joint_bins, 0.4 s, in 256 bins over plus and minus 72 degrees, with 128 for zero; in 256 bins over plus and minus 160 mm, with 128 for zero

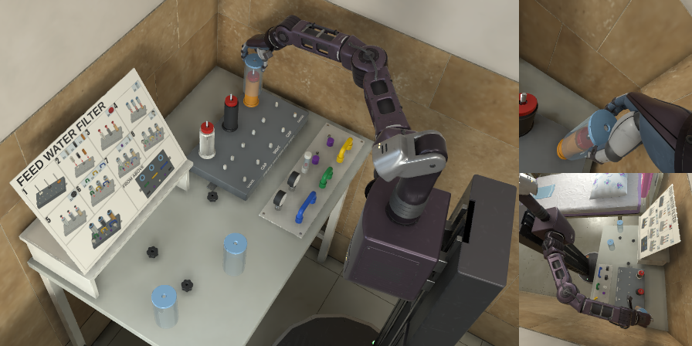R joints 100 69 -116 54 100 -42 6, 541 -569 198, 2 2 -100, 93 -37 1, 53, tips 13 6 104, 20 72 105, 5 72 105, -8 35 47, -18 35 42. Torso joints 681. Base. Camera 164 738 1475, 14 -58 -80, -94 -33 7

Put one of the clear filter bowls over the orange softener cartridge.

117 126 130 124 133 136 125 121 128 128 128 128 128 128 128 128 128 128 128 128 128 128 128 128 128 128 128
